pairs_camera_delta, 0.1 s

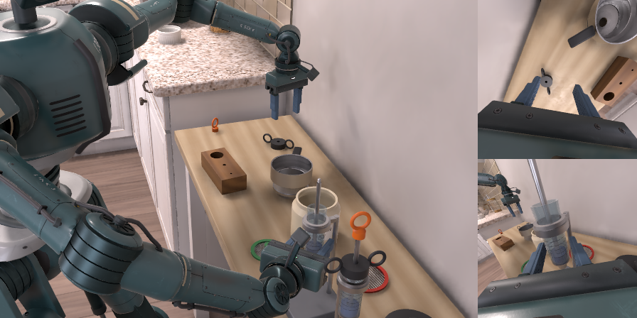R 142 155 1088, 48 -32 82, 88 24 -42, 46. L 130 -132 1610, 0 87 50, -83 28 -48, 64. Base. Camera 847, 0 -86 -51

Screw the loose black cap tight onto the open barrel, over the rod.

R: position x=+0 y=+0 z=+0 rotation rx=+0.0 ry=-0.1 rz=+0.0 | L: position x=-8 y=-1 z=+53 rotation rx=+0.0 ry=-17.3 rz=-10.1 | base forward=+0 left=+0 turn_left=+0.0
